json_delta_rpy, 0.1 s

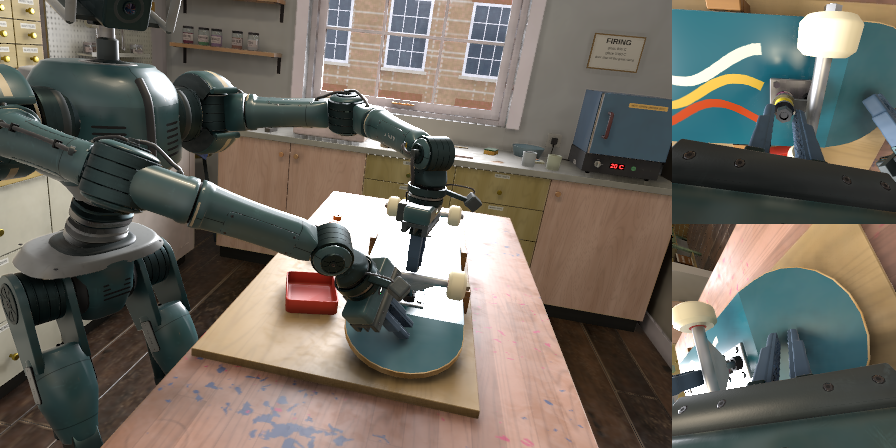R 639 136 70, 36 60 -72, 18 -80 -57, 11. L 583 266 131, -1 0 -100, 23 -97 -1, 23. Base. Camera 946 -551 492, -53 78 -32, 81 58 10

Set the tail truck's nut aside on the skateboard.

{"left": {"grip": 0.00}}
